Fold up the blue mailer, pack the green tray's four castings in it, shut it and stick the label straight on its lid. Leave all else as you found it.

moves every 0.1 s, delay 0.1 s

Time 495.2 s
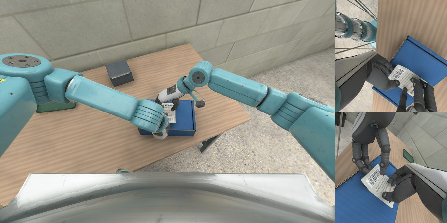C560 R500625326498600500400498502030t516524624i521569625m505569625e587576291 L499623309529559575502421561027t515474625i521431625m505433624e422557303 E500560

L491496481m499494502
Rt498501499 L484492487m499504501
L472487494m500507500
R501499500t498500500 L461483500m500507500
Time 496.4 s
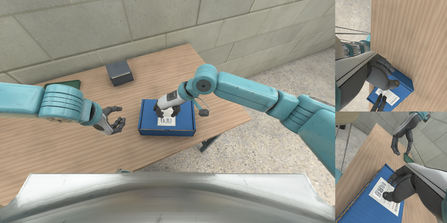C560 R501621313498600500400498502030t515525624i521569625m504569625e592576289 L453609309530559575502421562026t515474625i521432625m504433626e377539273 E500560

R500513495 L492499503
R500512498
R501512499500501500500
R500504499
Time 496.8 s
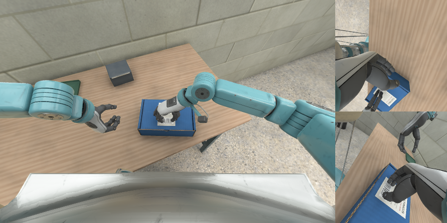C560 R500625311498600500400498502030t515525624i521569625m504569625e592578287 L451608310529559575503421562026t515474625i521432625m504433626e376539271 E500560

R500491500
R505481502
R515477503
R528479505 L500500500
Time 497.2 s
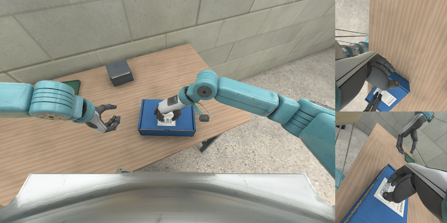C560 R503619312498600500400498503030t515525624i521569625m504569625e595576287 L451608310529559575503421562026t515474625i521432625m504433626e376539271 E500560

R539483507e531481491
R546486509
R548487509
R548488509
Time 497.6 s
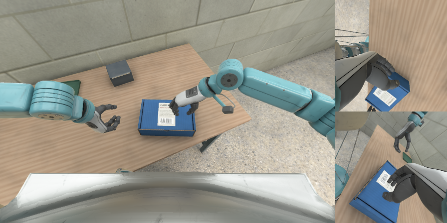C560 R521613315497600500400497503030t515525624i521569625m504569625e609568282 L451609310529560575503421562026t515474625i521432625m504433626e376539271 E500560

R547488509
R546488509
R543488509
R536491507
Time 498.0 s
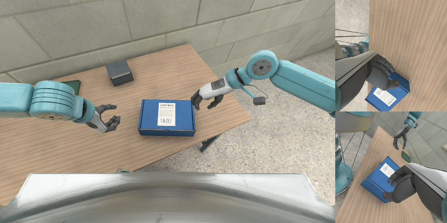C560 R538608319497600500400497503030t515525624i521569625m504569625e617563276 L451609310529559575503421562026t515474625i521432625m504433626e376539271 E500560

R526494505
R516496503
hold
hold
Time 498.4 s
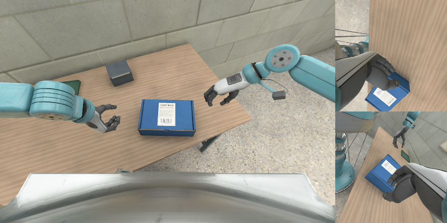C560 R548606320497600500400497503030t515525624i521569625m504569625e622559271 L451609310529560575503421562026t515474625i521432625m504433626e376539271 E500560

hold
R500500500
hold
hold
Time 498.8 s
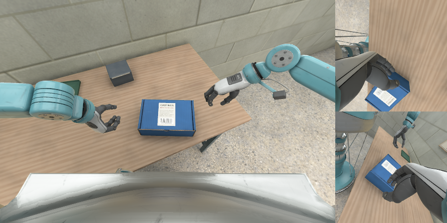C560 R548606320498600500400498503030t515525624i521569625m504569625e622559271 L451609310529560575503421562026t515474625i521432625m504433626e376539271 E500560

hold
hold
hold
hold
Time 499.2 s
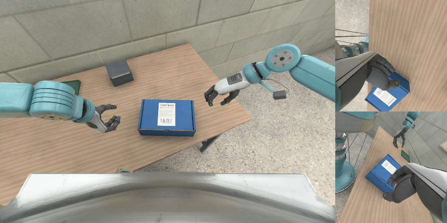C560 R548606320498600500400498503030t515525624i521569625m504569625e622559271 L451609310529560575503421562026t515474625i521432625m504433626e376539271 E500560

done
